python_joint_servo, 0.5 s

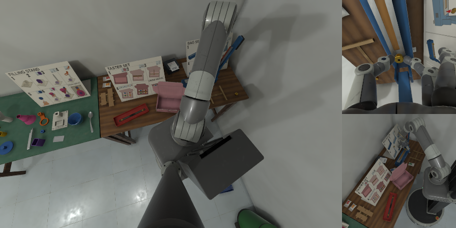R joints 46 53 -7 89 -20 41 -20, 410 -520 104, -11 -17 -98, 84 -55 0, 20, tips 0 -23 175, 30 104 172, 0 21 177, -30 103 173. Torso joints 890. Camera -11 128 913, 31 -19 -93, -51 -86 0
arm.servo_j([0.803, 0.925, -0.126, 1.551, -0.357, 0.714, -0.342])
arm.gripper.move(0.020)
arm.move_thumb(0.000, -0.023, 0.175)
arm.move_index(0.030, 0.104, 0.172)
arm.move_middle(0.000, 0.021, 0.177)
arm.move_ring(-0.030, 0.103, 0.173)
torso.move(0.890)

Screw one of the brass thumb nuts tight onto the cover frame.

arm.servo_j([0.805, 0.923, -0.126, 1.555, -0.355, 0.707, -0.361])
arm.gripper.move(0.025)
arm.move_thumb(0.000, -0.026, 0.175)
arm.move_index(0.030, 0.107, 0.170)
arm.move_middle(0.000, 0.024, 0.178)
arm.move_ring(-0.030, 0.106, 0.172)
